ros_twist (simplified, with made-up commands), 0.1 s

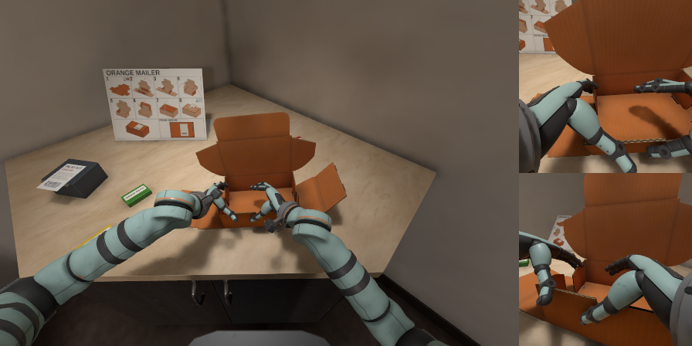R 458 17 77, 23 70 -67, 95 -3 30, 81, tips 13 -9 103, 18 87 105, 3 89 105. L 461 77 71, 13 -68 -72, -94 -32 14, 81, tips 13 31 89, 20 -109 90, 3 -112 90. Base. Head 0 41. Camera 103 0 542, 72 0 -70, 0 -100 0

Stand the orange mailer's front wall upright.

right_twist: {linear: {x: 0.000, y: 0.000, z: 0.000}, angular: {x: 0.00, y: 0.00, z: 0.00}}
right_gripper: {position: 0.081}
right_thumb: {thumb_x: 0.000, thumb_y: 0.000, thumb_z: 0.000}
right_index: {index_x: 0.000, index_y: 0.000, index_z: 0.000}
right_middle: {middle_x: 0.000, middle_y: 0.000, middle_z: 0.000}
left_twist: {linear: {x: 0.000, y: 0.000, z: 0.000}, angular: {x: 0.00, y: 0.00, z: 0.00}}
left_gripper: {position: 0.081}
left_thumb: {thumb_x: 0.000, thumb_y: 0.000, thumb_z: 0.000}
left_index: {index_x: -0.011, index_y: -0.003, index_z: -0.008}
left_middle: {middle_x: 0.000, middle_y: 0.000, middle_z: 0.000}
cmd_vel: {linear: {x: 0.000, y: 0.000}, angular: {z: 0.00}}
head: {pan: 0.00, tilt: 0.00}
